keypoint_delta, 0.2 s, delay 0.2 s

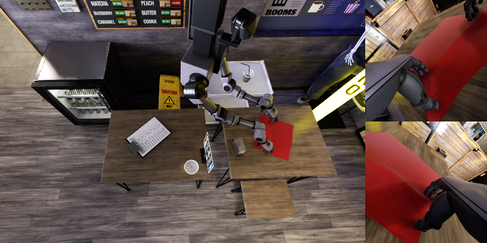R 673 1444 495, -1 100 0, 95 1 -32, 72, tips 15 3 124, 24 90 125, 5 90 125, -15 91 122, -37 91 109. L 758 1445 751, -1 100 1, -81 -1 59, 78, tips 15 0 125, 25 -93 126, 5 -94 125, -15 -93 122, -38 -92 108. Base. Camera 2200, 1 90 45, 100 -2 0

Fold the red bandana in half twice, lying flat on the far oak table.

R500507500496501501504501498t500500500i500500500m500501500r500500500l500500500 L499505500504500497497501502t500498500i500501500m500503500r500502500l500501500 B500500500
